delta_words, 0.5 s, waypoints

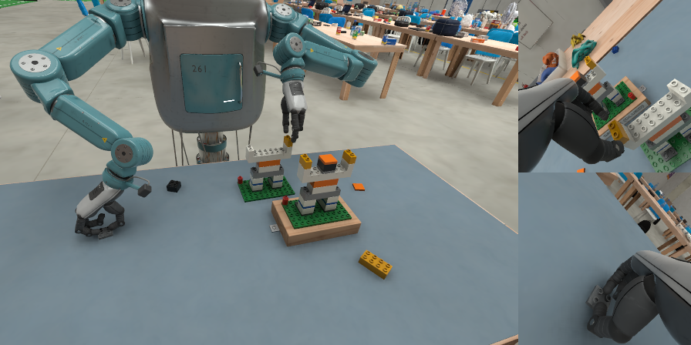R -351 521 457, 0 100 0, -87 0 -50, 8, tips 17 30 107, 18 62 108, 6 44 74. L 105 336 676, 0 100 0, -29 0 96, 23, tips 15 -20 124, 15 -74 125, 7 -43 69. Base. Camera 524, 3 57 82, 100 -6 0

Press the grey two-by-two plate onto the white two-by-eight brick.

R right 0 tipaway 0 close 8t501507496i501494496m500500496 L up 13 tipaway 0 open 1t500500500i500500500m500499506 B500501500
